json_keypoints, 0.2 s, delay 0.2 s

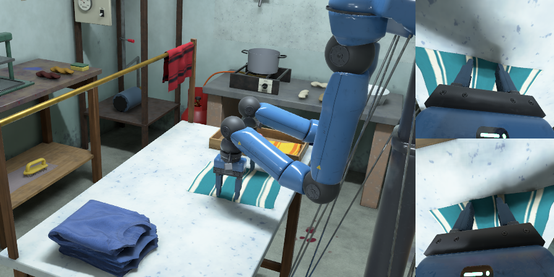R 409 -105 19, 0 0 -100, -100 -2 0, 51. L 391 111 20, 0 0 -100, 100 9 0, 51. Base. Camera -20 1345 759, 34 -85 -39, -92 -39 5
{"right": {"points": [408.9, -104.7, 139.0, 444.7, -104.4, 19.0, 373.4, -105.8, 18.9]}, "left": {"points": [390.8, 111.4, 139.6, 426.3, 114.4, 19.6, 355.6, 108.3, 19.5]}, "base": [0.0, 0.0, 0.000]}

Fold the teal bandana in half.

{"right": {"points": [404.3, -104.8, 135.6, 440.0, -104.5, 15.6, 368.7, -105.9, 15.6]}, "left": {"points": [384.8, 110.4, 136.4, 420.0, 113.4, 16.4, 349.3, 107.4, 16.5]}}
